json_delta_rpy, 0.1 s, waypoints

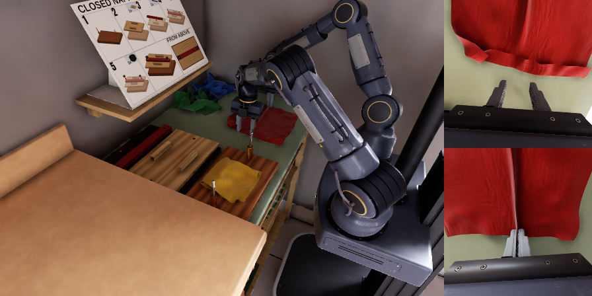R 492 -372 19, 0 -6 -100, 100 0 0, 2. L 497 -93 43, 0 0 -100, -100 0 0, 44. Base. Camera 161 797 680, 35 -71 -61, -89 -45 1

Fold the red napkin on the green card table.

{"right": {"position": {"x": 0.0, "y": -0.3, "z": -1.0}, "grip": 0.21}, "left": {"position": {"x": 4.7, "y": -3.2, "z": 9.3}, "rotation": {"roll": -0.1, "pitch": -1.0, "yaw": -3.4}}}
